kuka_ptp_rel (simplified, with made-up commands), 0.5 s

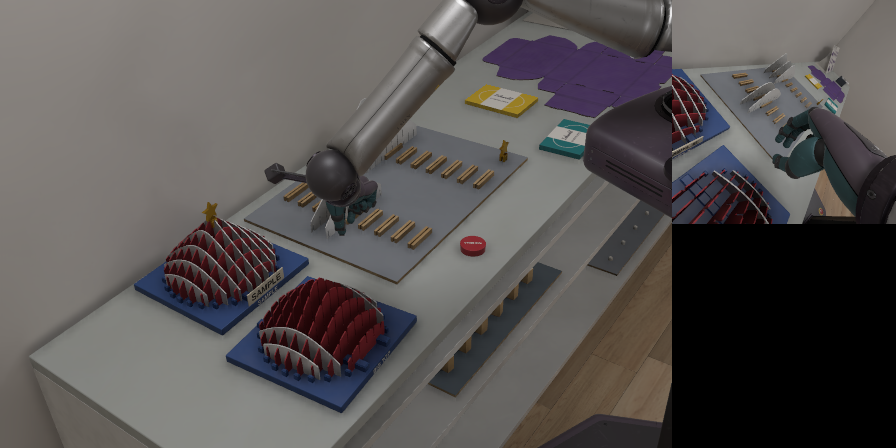R joints -58 72 21 63 117 -81 -33, 388 471 172, 15 -5 -99, 69 -71 14, 17, tips 15 31 124, 24 63 126, 6 63 125, -10 40 66, -22 39 59. Torso joints 868. Base. Camera -657 1034 997, 73 -38 -57, -51 -86 -7

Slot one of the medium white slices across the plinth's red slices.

PTP_REL {A1 6.33, A2 -3.73, A3 -3.76, A4 11.24, A5 -13.68, A6 14.54, A7 -9.83}
GRIP(17.2)
